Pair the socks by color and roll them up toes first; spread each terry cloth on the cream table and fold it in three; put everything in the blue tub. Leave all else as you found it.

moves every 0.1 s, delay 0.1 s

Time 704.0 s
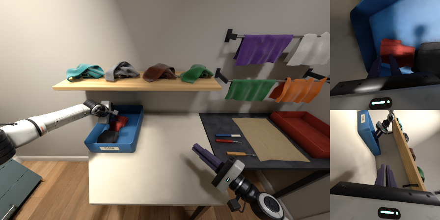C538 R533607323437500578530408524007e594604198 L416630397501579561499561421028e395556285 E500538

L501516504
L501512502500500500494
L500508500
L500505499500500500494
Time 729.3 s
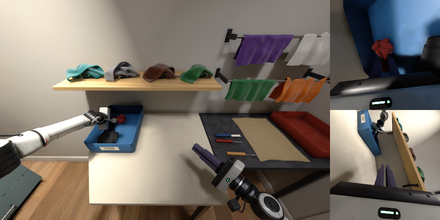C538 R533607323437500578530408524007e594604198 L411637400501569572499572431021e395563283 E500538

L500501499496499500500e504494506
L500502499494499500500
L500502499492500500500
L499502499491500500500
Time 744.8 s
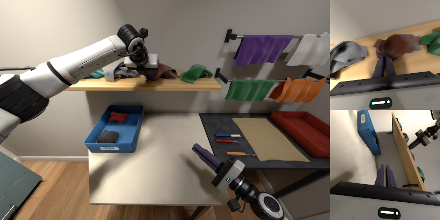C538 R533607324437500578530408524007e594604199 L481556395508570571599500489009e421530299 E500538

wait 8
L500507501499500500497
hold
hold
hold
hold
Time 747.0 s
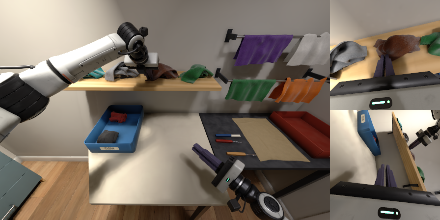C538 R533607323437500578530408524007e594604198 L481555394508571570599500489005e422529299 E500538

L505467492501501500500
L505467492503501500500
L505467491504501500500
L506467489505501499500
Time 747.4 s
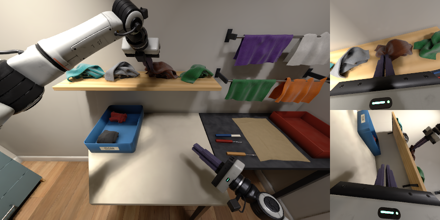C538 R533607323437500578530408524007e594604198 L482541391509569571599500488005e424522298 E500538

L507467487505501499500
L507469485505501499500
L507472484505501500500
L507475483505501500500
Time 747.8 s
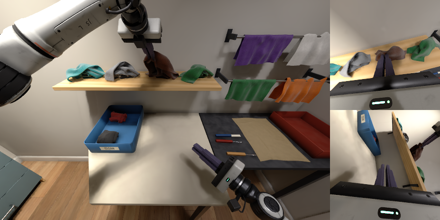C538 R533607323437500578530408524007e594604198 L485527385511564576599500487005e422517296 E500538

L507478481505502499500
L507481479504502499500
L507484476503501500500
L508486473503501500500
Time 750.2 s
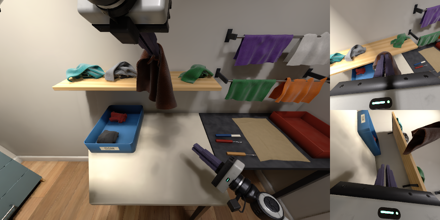C538 R533607323437500578530408524007e594604198 L493515339519554582598500478005e412509290 E500538

hold
hold
hold
hold
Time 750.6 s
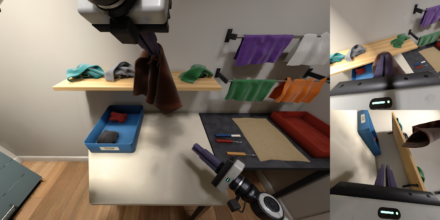C538 R533607323437500578530408524007e594604198 L493515339519554582598500478005e412509290 E500538

hold
hold
hold
hold
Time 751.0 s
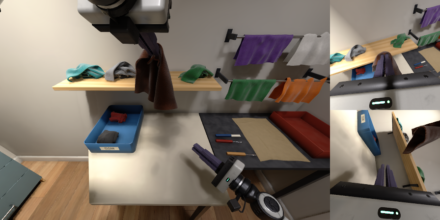C538 R533607323437500578530408524007e594604198 L493515339519554582598500478005e412509290 E500538

hold
hold
hold
hold
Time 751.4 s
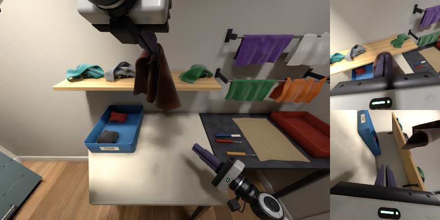C538 R533607323437500578530408524007e594604198 L493515339519554582598500478005e412509290 E500538

hold
hold
hold
hold
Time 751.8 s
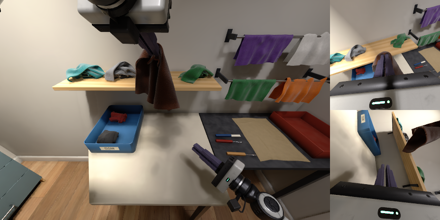C538 R533607323437500578530408524007e594604198 L493515339519554582598500478005e412509290 E500538

hold
hold
hold
hold
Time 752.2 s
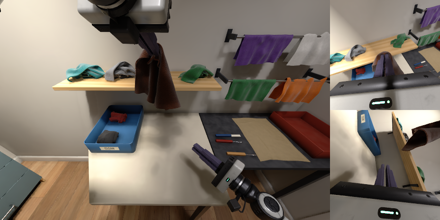C538 R533607323437500578530408524007e594604198 L493515339519554582598500478005e412509290 E500538

hold
hold
hold
hold
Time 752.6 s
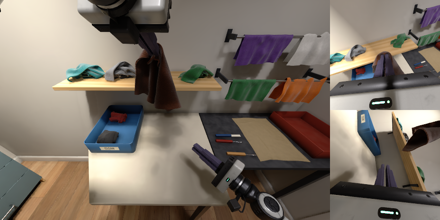C538 R533607323437500578530408524007e594604198 L493515339519554582598500478005e412509290 E500538

hold
hold
hold
hold
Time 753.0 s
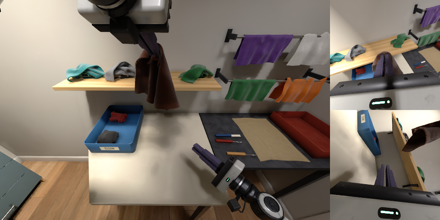C538 R533607323437500578530408524007e594604198 L493515339519554582598500478005e412509290 E500538

hold
hold
hold
hold
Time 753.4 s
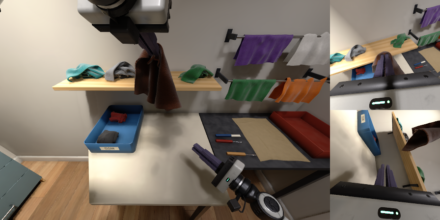C538 R533607323437500578530408524007e594604198 L493515339519554582598500478005e412509290 E500538

hold
hold
hold
hold
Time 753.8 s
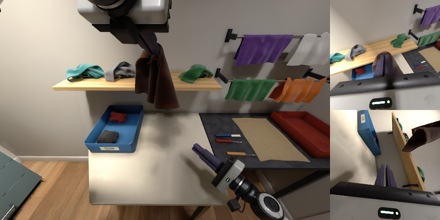C538 R533607323437500578530408524007e594604198 L493515339519554582598500478005e412509290 E500538

hold
hold
hold
hold
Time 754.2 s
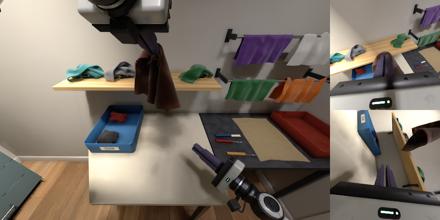C538 R533607323437500578530408524007e594604198 L493515339519554582598500478005e412509290 E500538

hold
hold
hold
hold
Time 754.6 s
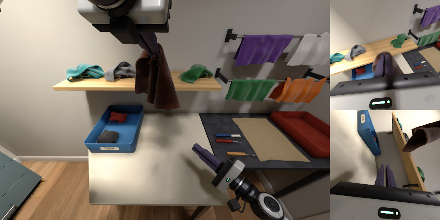C538 R533607323437500578530408524007e594604198 L493515339519554582598500478005e412509290 E500538

hold
hold
hold
hold
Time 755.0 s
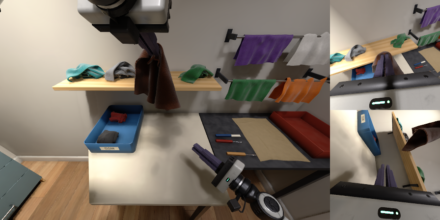C538 R533607323437500578530408524007e594604198 L493515339519554582598500478005e412509290 E500538

R499500501
R497500503499501502500
R494499506498501504500
R491498509498502505500
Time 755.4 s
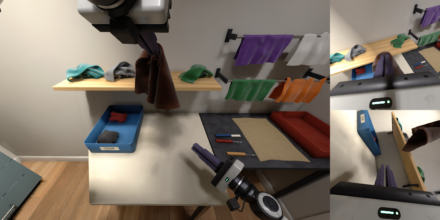C538 R532607324438500578531408524007e594604199 L493515339519554582598500478005e412509290 E500538

R488497513497502507500
R485496515495503510500e502505519
R482495517495503511500
R479494517494503512500 L500500500
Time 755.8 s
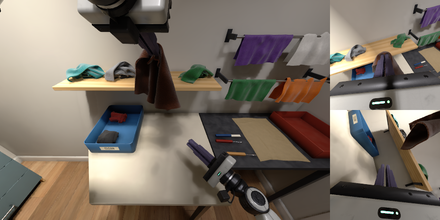C538 R527606329440497580542414528007e593607205 L493515339518554582598500478005e412509290 E500538

R476492518494503514500
R473491517494503515500
R471489516495502515500e498504534
R471487514495502516500e499502536
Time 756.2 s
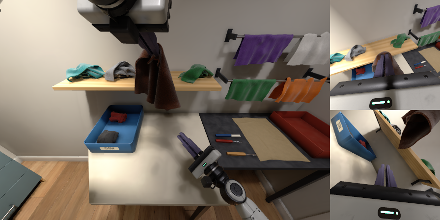C538 R516602337445492583560427532007e592609217 L493515339518554582598500478005e412509290 E500538

R470485512496501517500e499499538
R471484509497501517500e499497540
R472483505498500517500e498495540
R474482502499499517500e498492541
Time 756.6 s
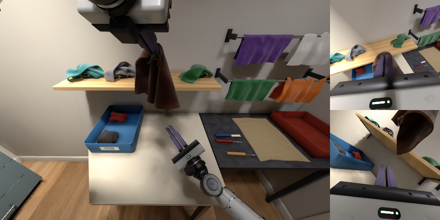C538 R503596343451483585577447534007e591610234 L493515339518554582598500478005e412509290 E500538

R477480499501498517500e498488541
R481480495503497517500e499486540
R485479492504496517500e499484539
R489480489505494517500e499482537
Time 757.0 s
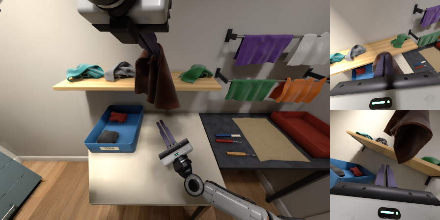C538 R493587342455469584588468536007e590605252 L493515339518554582598500478005e412509290 E500538

R493480487506493517500e499479535
R497481486507492516500e499478532
R501482485508490515500e499477530
R504484484508489514500e500477527
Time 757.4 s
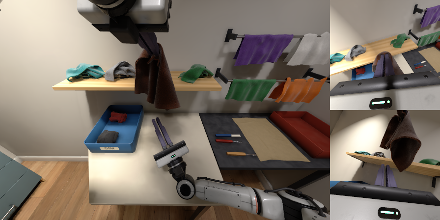C538 R489578337457450575590487543007e589596267 L493515339519554582598500478005e412509290 E500538

R507486484508489512500e500477524
R509487485508489511500e500478521
R511488486508489509500e500479518
R511490487507489508500e500481515
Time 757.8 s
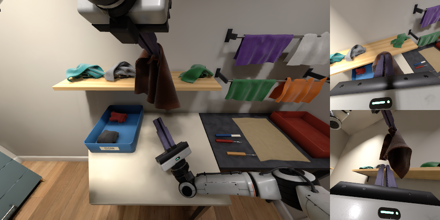C538 R492572330456434561582498557007e589586278 L493515339519554582598500478005e412509290 E500538

R511492489506489507500e499483513
R510493491505491506500e499485511
R508494493504493504500e499488508
R506496494503494503500e500491505
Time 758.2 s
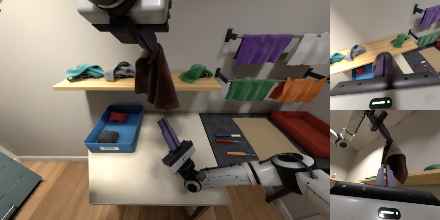C538 R497568325455424547572500569007e590578284 L492515339519554582598500478005e412509290 E500538

R505497496502496502500e500495503
Re500498502
hold
hold
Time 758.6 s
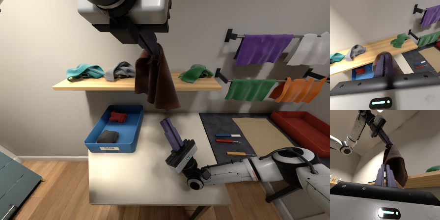C538 R499567323454421541568500574007e590575285 L492515339519554582598500478005e412509290 E500538

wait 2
R499499500500500500540
R499498501500500500540
R498496502500500500540
R497495503500500500540
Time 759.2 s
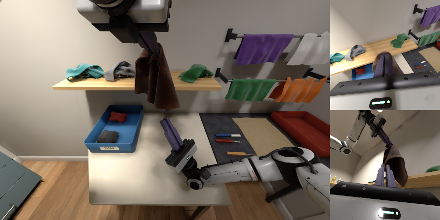C538 R499566323455421542568500574010e590575286 L492514339519554582598500478005e412509290 E500538

R497494503
R497495502
R498496502
R498497502
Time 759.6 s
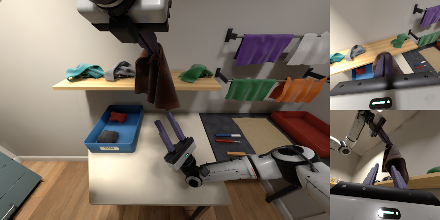C538 R498564324455421542568500573047e589574286 L493515339519554582598500478005e412509290 E500538

R499498501
hold
hold
hold
hold
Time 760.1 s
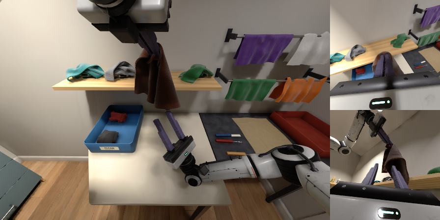C538 R497563325455421542568500574050e589574286 L493515339519554582598500478005e412509290 E500538

R498499502500503501494
R496498504500506501500
R494496505501509501494
R493494507502512502495
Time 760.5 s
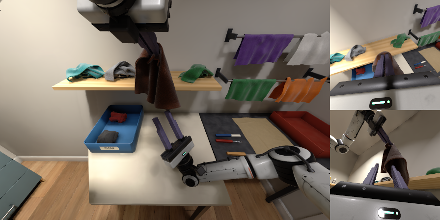C538 R496562326458421544572500569044e587575286 L492515339519554582598500478005e412509290 E500538

R493492509502513502500e482506503
R494490509502511501500
R494488509501506501500
R494487508
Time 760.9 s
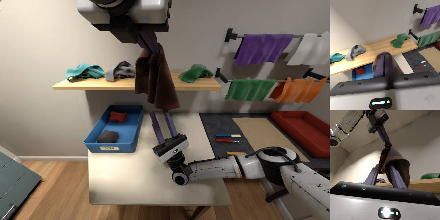C538 R493558330468418548583500556042e581578287 L493515339519554582598500478005e412509290 E500538

R495488507
R497490505
R499494503
hold
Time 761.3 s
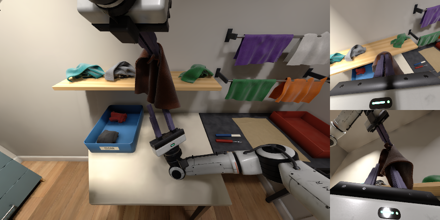C538 R491554332469418548583501556042e579576289 L493515339519554582598500478005e412509290 E500538

hold
hold
R500501500500501500492
hold
R500500499500500500500
